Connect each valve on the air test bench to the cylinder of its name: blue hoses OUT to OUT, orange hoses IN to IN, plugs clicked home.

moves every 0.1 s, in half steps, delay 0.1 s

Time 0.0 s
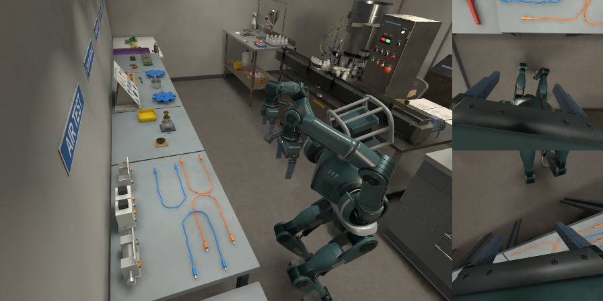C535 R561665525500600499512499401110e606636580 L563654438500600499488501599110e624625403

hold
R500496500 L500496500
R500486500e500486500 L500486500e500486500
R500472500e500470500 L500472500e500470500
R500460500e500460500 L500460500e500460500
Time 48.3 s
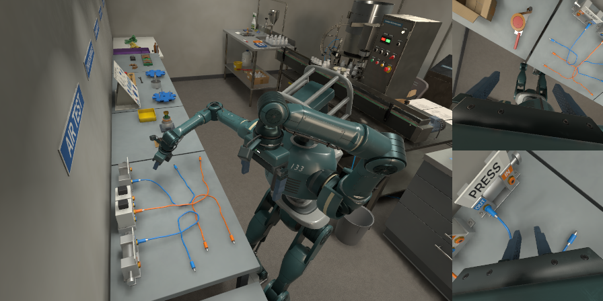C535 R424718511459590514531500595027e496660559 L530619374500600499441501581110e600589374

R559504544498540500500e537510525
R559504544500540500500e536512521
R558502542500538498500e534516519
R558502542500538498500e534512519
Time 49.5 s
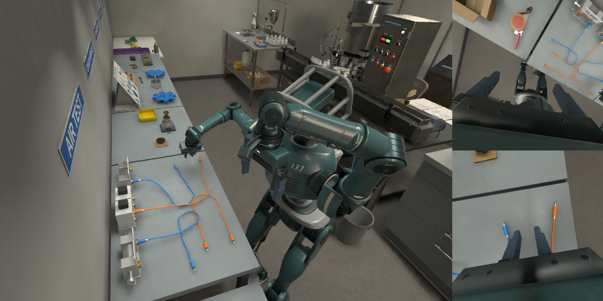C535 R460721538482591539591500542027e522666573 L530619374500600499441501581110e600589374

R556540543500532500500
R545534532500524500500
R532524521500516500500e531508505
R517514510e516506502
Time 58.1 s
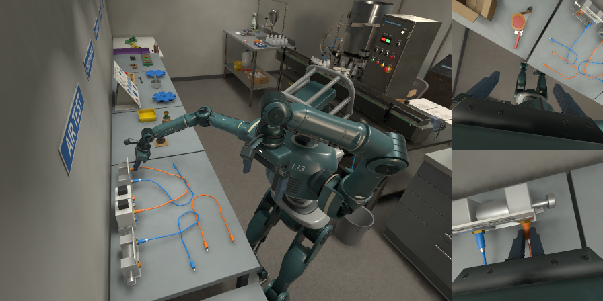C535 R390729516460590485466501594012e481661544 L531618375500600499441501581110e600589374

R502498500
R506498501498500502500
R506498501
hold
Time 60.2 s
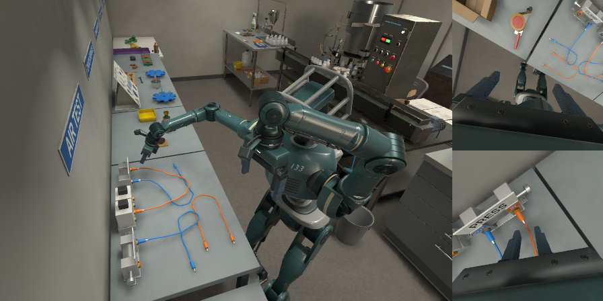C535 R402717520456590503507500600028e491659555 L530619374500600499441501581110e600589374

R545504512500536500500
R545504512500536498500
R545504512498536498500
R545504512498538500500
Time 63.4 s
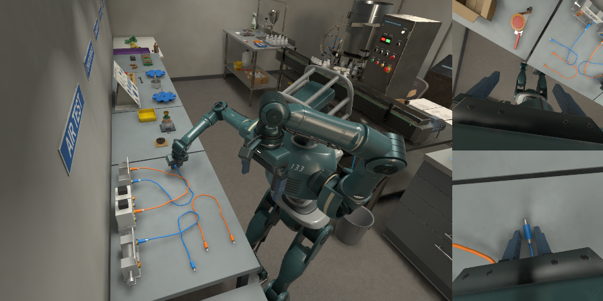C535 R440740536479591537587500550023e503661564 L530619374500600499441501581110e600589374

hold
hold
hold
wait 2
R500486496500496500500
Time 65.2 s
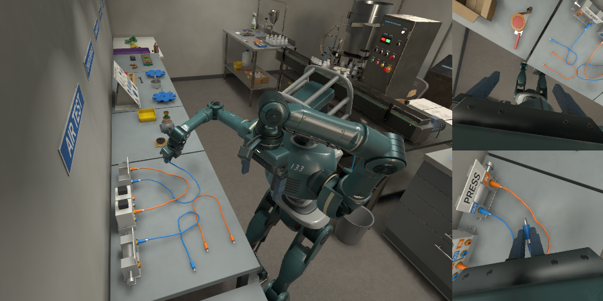C535 R437707504465591524556500583011e493658557 L530619375500600499441501581110e600589374

R489504385498462500500e448480439
R489502387498462500500e452480436
R491504386500462500500
R491502386500462500500
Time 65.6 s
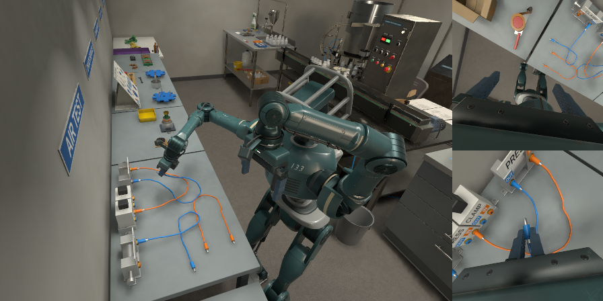C535 R435707480460591513531500595011e482655544 L530619374500600499441501581110e600589374

R491504386500460500500
R489506387498460500500
R487514393498462500500
R485538411500464500500
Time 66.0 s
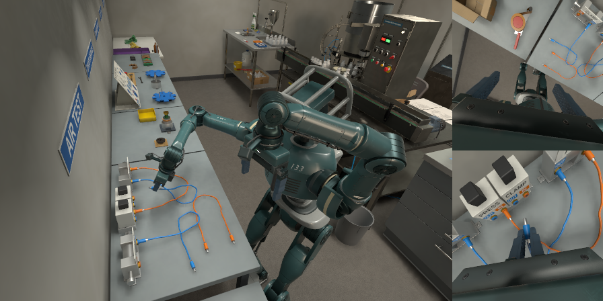C535 R433708456458591502502499600011e473653529 L530619375500600499441501581110e600589374

R481564430500464500500
R479580452500468500500e489524465
R479580472498474500500e494524478 Le500500500
R484566483498480500500
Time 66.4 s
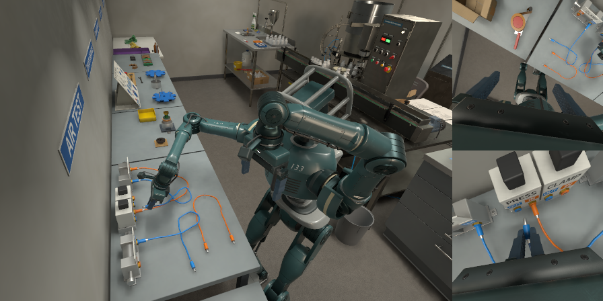C535 R429719440459591491477499597011e469656517 L530619374500600499441501581110e600589374

R489546491500486500500
R496520496
R498508500
hold
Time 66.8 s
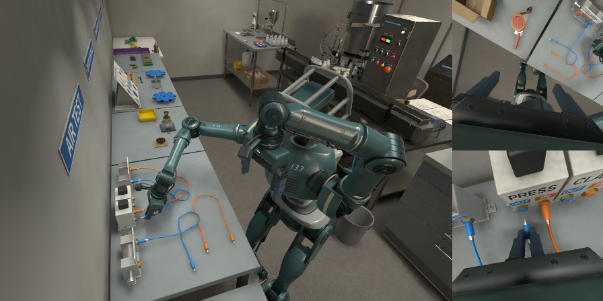C535 R427729437460591486467500594011e469660515 L530619375500600499441501581110e600589374

hold
hold
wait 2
R494500499
R488498497
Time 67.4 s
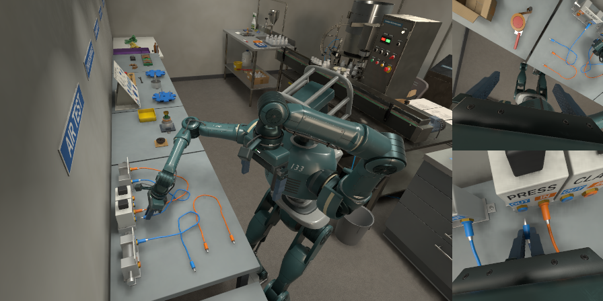C535 R427730437460591486467500594011e469660515 L530619375500600499441501581110e600589374

R485500495
R487500495
R487500495
R487498495
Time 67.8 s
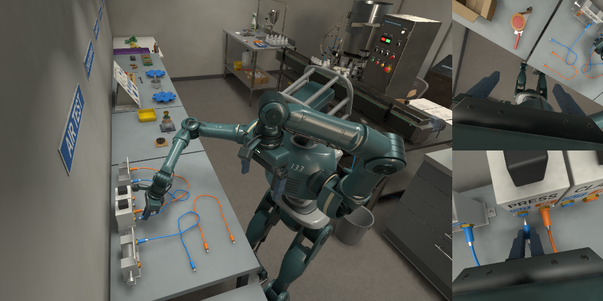C535 R424730436460591486467500594011e468660513 L530619375500600499441501581110e600589374

R487500495
R490500497498500502500
hold
hold
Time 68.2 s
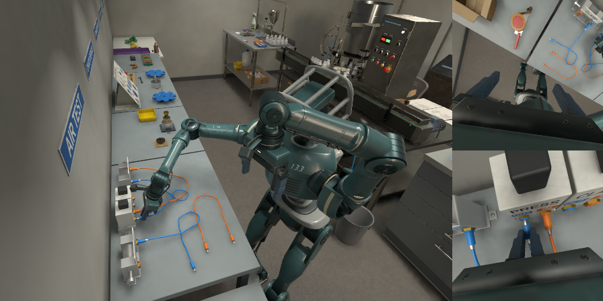C535 R422730436460590486467500594011e468661512 L530619375500600499441501581110e600589374

hold
R481500496
R469498495500502502500
R463498494498502504500
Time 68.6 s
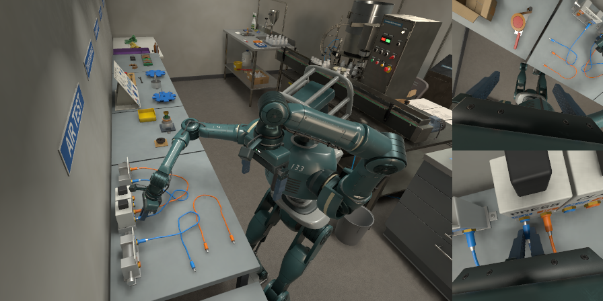C535 R421730435460590485466500594011e468661512 L530619375500600499441501581110e600589374

R459498492
R459498494
R465496495497502510500
hold
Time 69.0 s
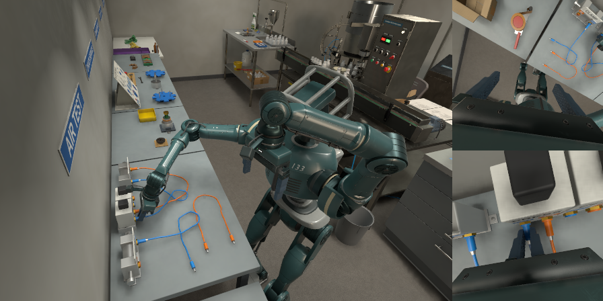C535 R419730435462591486467500594011e468661510 L531618375500600499441501581110e600589374

hold
R482496500497502506500
R494496503
R502498504498502504500
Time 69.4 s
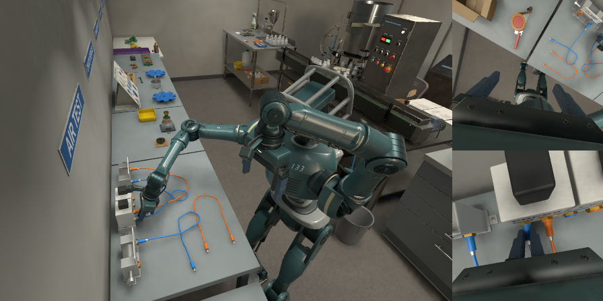C535 R419730434461591486467500594012e468661510 L530619374500600499441501581110e600589374

R509498505
hold
hold
hold
R509496505502500500516
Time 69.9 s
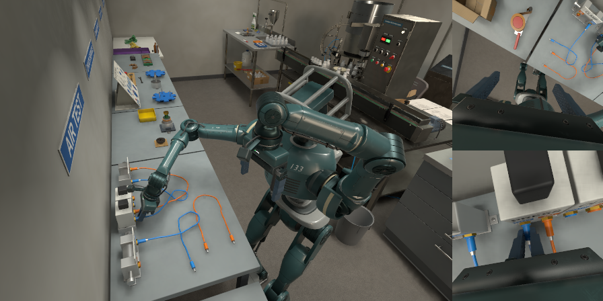C535 R419730435459590485467501594012e468661511 L529619374500600499441501581110e600589374

hold
hold
hold
R500494500500498500500
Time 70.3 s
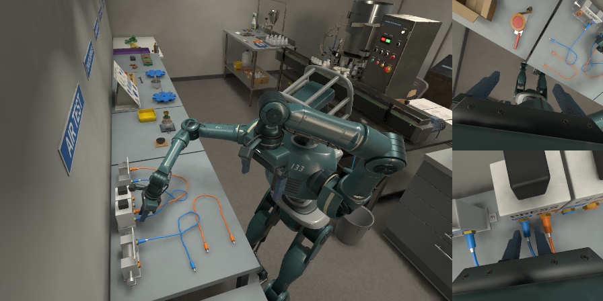C535 R421729435459590486467500594028e468661512 L530619375500600499441501581110e600589374

R506478499500492500500
R512462499500482500500
R518454498500474500500
R525456491500470500500
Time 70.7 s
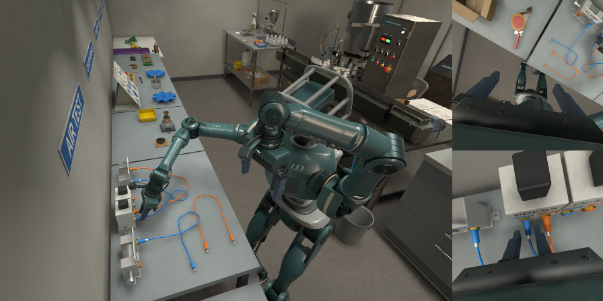C535 R422725435460590483461500592028e468659514 L530619375500600499441501581110e600589374

R530464483500466500500e503484514
R536478474500464500500e503486510
R537492470500464500500
R541502466500464498500
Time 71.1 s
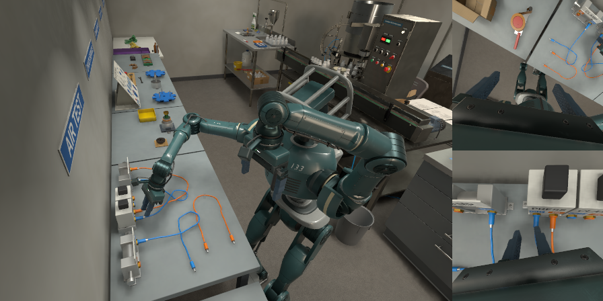C535 R428717432465590474440500580028e469656518 L530619375500600499441501581110e600589374

R543502464500464498500
R543504464500464500500
R543504464500464500500
R541504464500464500500
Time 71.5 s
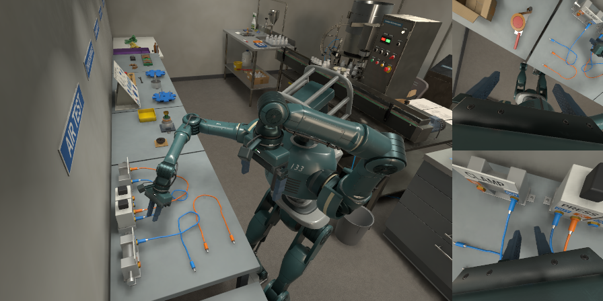C535 R437718425474590466421500561028e469657516 L530619374500600499441501581110e600589374

R541502464500464498500
R541502464502464498500
R541502464502464500500
R543504466500462500500
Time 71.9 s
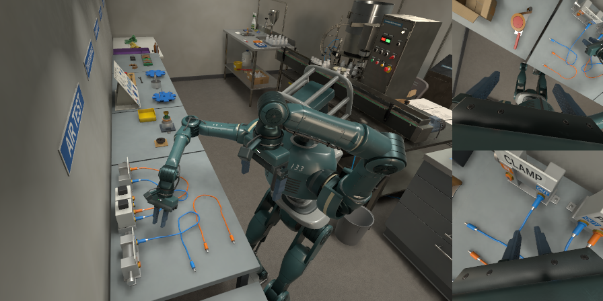C535 R446718417484590460407500538028e468658512 L530619375500600499441501581110e600589374

R543504466500462500500
R541504464500464500500e499498472
R541502464500464500500
R543504464500464500500
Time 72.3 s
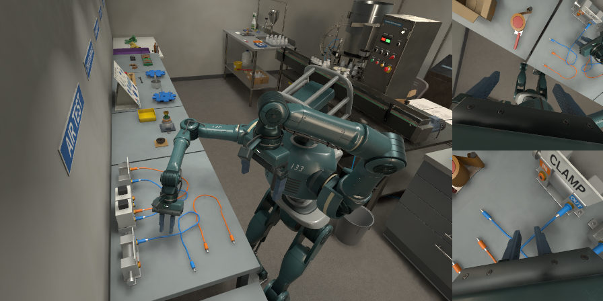C535 R455719410495590458401500511028e467658507 L530619375500600499441501581110e600589374

R545508463500464498500
R546514461500464500500
R550524459500464500500
R552532459500466500500
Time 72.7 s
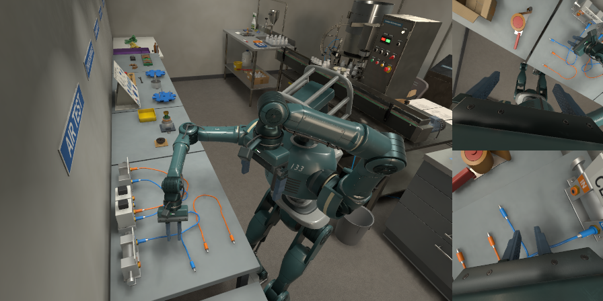C535 R463720403505590458401500488028e467660499 L530619375500600499441501581110e600589374

R552536459500470500500
R545534465500476500500
R534526475500482500500
R521516486500488500500
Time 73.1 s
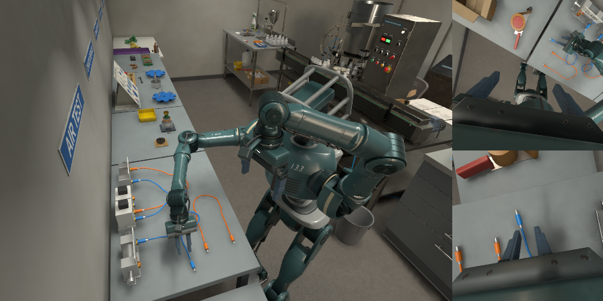C535 R475728393516591461407500463028e468665489 L530619374500600499441501581110e600589374

hold
hold
hold
hold
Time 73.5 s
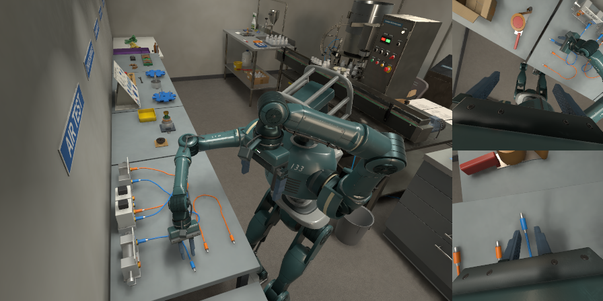C535 R477730391518591461409500458028e468666487 L530619375500600499441501581110e600589374

R500500498
hold
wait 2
R508510495
R515520488500498500500
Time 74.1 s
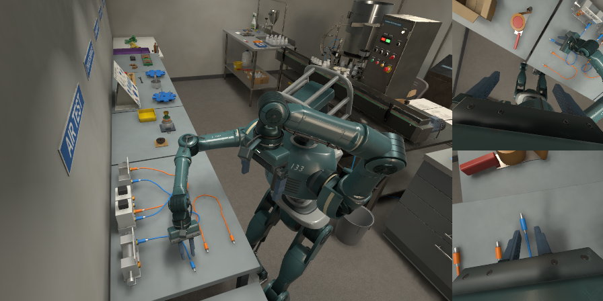C535 R477730391518591461409500458028e468666487 L530619375500600499441501581110e600589374

R519532486500496500500
R517538486500496500500
R511536491
R506526495
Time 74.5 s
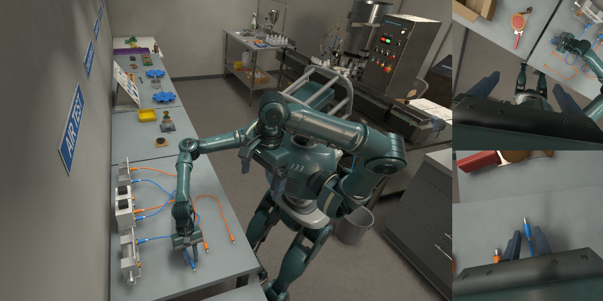C535 R481736389519591462410500456028e469670483 L530619374500600499441501581110e600589374

R502514498
hold
hold
R502506500500500500472
hold
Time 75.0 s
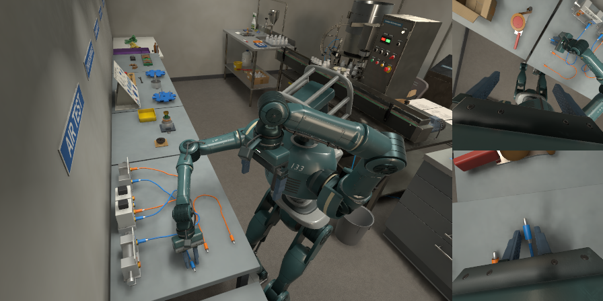C535 R481739388519591462410500456028e470671482 L530619375500600499441501581110e600589374

hold
R496508496
hold
hold
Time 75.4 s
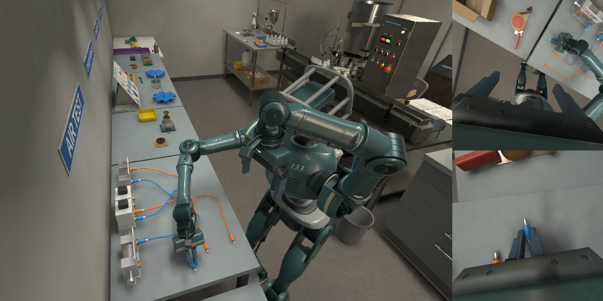C535 R482739388519590462410500456012e470671482 L530619375500600499441501581110e600589374

hold
hold
R498486500500504500500
R498464500500506500500
R498430498500510500500
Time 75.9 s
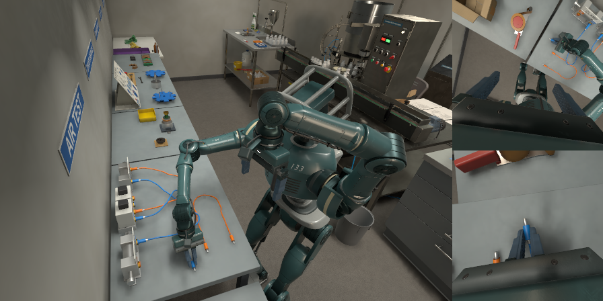C535 R481737388518590461409500457012e470671483 L530619374500600499441501581110e600589374

R500408498500512500500e493442509
R498394500500516500500e493434509
R494396505502518500500
R482412520500524500500
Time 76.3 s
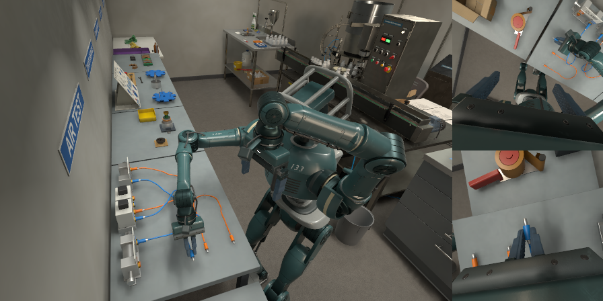C535 R481717388514591460406500467012e468660485 L530619374500600499441501581110e600590374

R466436542500532500500
R454466559500538500500
R446490566500538500500
R445504570500538500500
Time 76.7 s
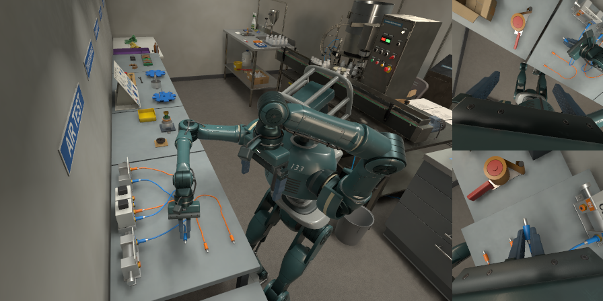C535 R474706397504591458400500490012e467652494 L530619375500600499441501581110e600590374

R445504570500538500500
R447502570502538500500
R445502570502538500500e508496560
R445504570500540500500e512492559
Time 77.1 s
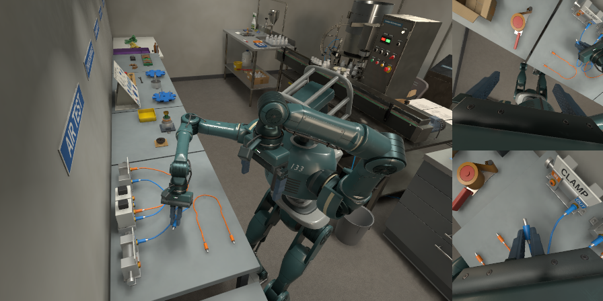C535 R462707412493591458402500518012e468652509 L530619375500600499441501581110e600590374

R445504570500538500500
R445502572502538500500
R445500570502538500500
R445502570502538500500
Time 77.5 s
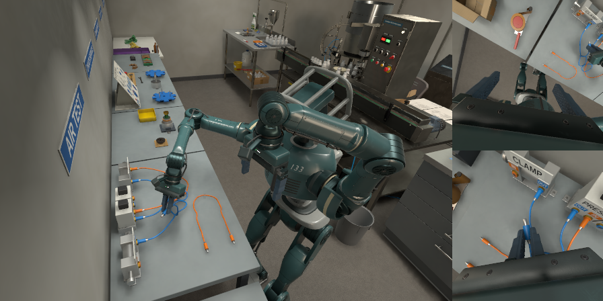C535 R451707425483591461409501542012e471652521 L530619375500600499441501581110e600590374

R443504572502540502500
R445504572500540502500
R447504570500538500500e516500537
R445504570500538500500
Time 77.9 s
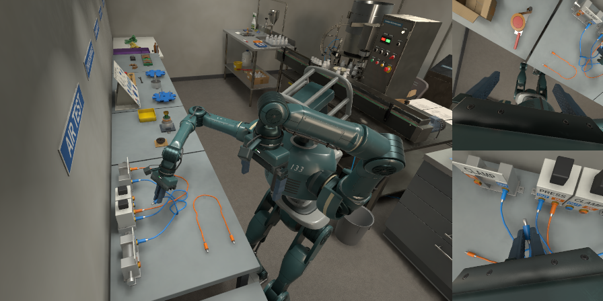C535 R438708442471591469427500569012e474653530 L530619375500600499441501581110e600590374

R444510566500538500500
R447538555500538500500
R452564541500536500500
R460578524502532502500
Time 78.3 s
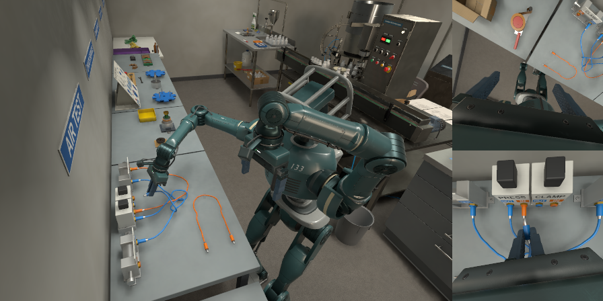C535 R427713454464591478449501586012e476654536 L530619375500600499441501581110e600589374

R469580513502526502500
R478566504500518502500
R484544504500512500500e490508483
R492522503500506500500e495500490
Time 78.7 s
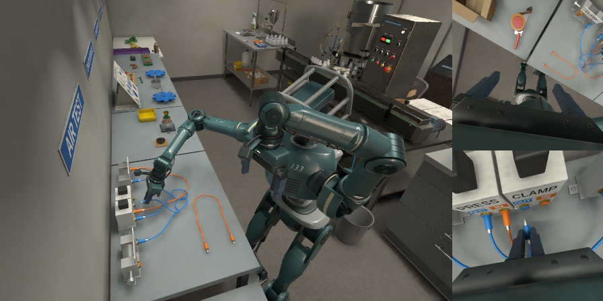C535 R420728457461591485465500594012e474659531 L530619374500600499441501581110e600589374

hold
hold
hold
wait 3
R492498497
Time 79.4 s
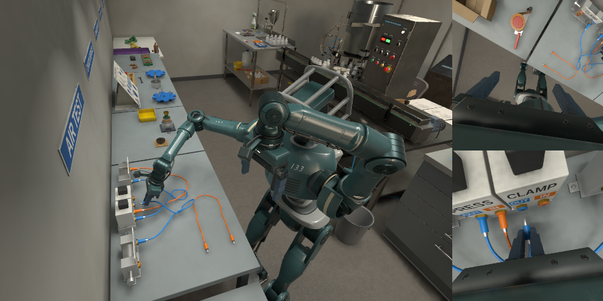C535 R420730457460591486467500594012e474659530 L530619374500600499441501581110e600589374

R483498494
R483498494500498502500
R485500495
R488500497
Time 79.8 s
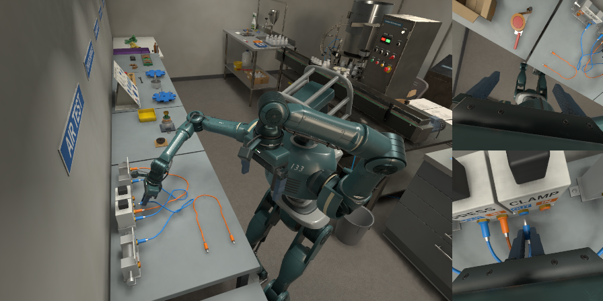C535 R417730456460591486467500594012e473659529 L530619374500600499441501581110e600589374

R487500495
R487500495
R490500497
R492500497498500502500
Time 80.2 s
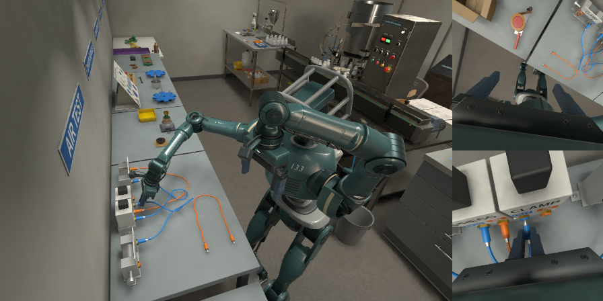C535 R415730456460591486467500594012e472659527 L530619375500600499441501581110e600589374

hold
hold
hold
R481500496
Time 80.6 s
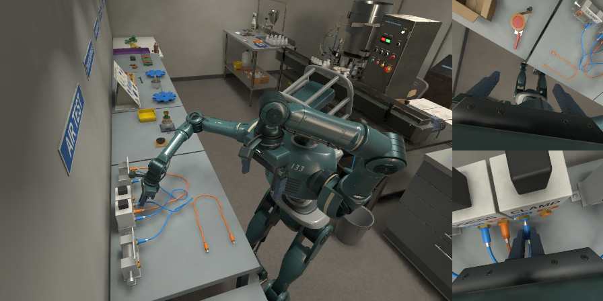C535 R415730456460590486467500594012e472659527 L530619375500600499441501581110e600589374

R469500491498500504500
R463500490
R459498490497500506500
R457498490
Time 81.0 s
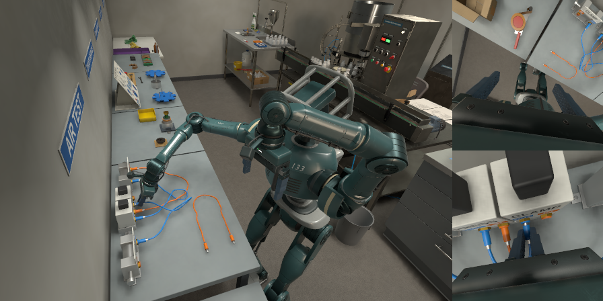C535 R413729455461591486467500594012e472660525 L531618375500600499441501581110e600589374

R463500492497500508500
hold
hold
R480500496
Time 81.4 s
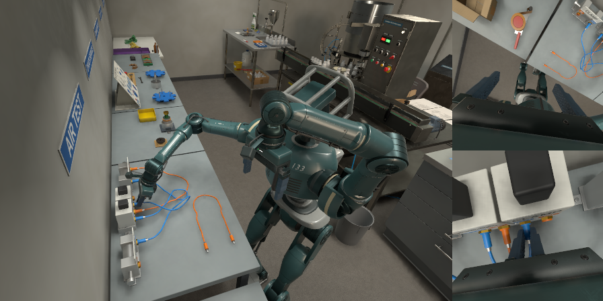C535 R412729455461591486467500594012e471660524 L531618375500600499441501581110e600589374

R492500499499500506500
R498500500
R504500502
R504500502
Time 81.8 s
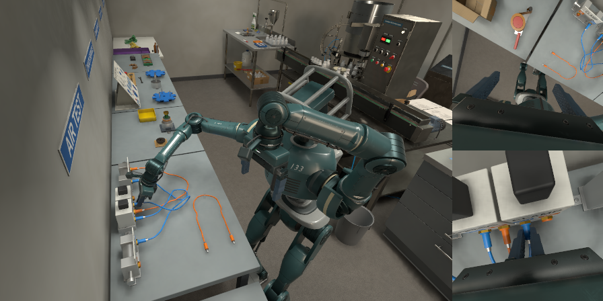C535 R412730455460590486467500594012e471660525 L530619374500600499441501581110e600589374

hold
hold
R504500502500500500516
hold
hold
